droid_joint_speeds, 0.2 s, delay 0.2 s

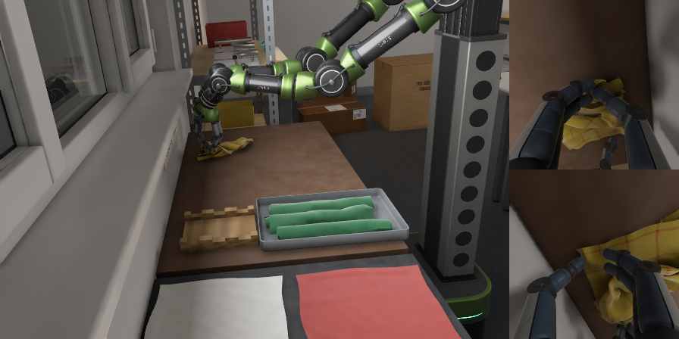R joints -9 46 48 -16 -57 -155, 788 -131 841, 0 1 -100, -98 20 0, 25, tips 0 -22 145, 12 21 146, -12 21 146. L joints -14 47 50 8 -57 168, 773 32 859, 0 0 -100, 91 -42 0, 0, tips 0 8 146, 12 -7 147, -12 -8 146. Torso joints 568. Base. Camera 680 1484 1370, -3 -92 -39, -100 7 -7

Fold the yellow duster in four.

[0.00, 0.00, 0.00, 0.00, 0.00, 0.00, 0.80, 0.000, 0.000, 0.000, 0.000, 0.000, 0.000, 0.000, 0.000, 0.000, 0.00, 0.00, 0.00, 0.00, 0.00, 0.00, 1.00, 0.000, 0.000, 0.000, 0.000, 0.000, 0.000, 0.000, 0.000, 0.000, 0.000, 0.000, 0.000, 0.00]
